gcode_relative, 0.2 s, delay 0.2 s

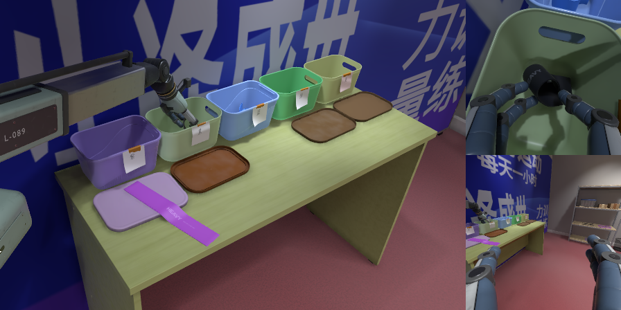R 634 -109 1049, 33 94 -7, 94 -32 10, 126, tips 0 -75 146, 12 74 147, -12 74 147. L 290 905 819, 25 39 -89, 84 -54 0, 36, tips 0 31 145, 12 -30 147, -12 -15 147. Camera 554 -231 1567, -8 80 -60, 99 14 6

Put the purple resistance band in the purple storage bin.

T2 G91 G1 X-1.7 Y-2.4 Z22.4 A0.0 B0.0 C0.0 S41.2
T2 M100 (middle) 0.0 -7.0 0.0
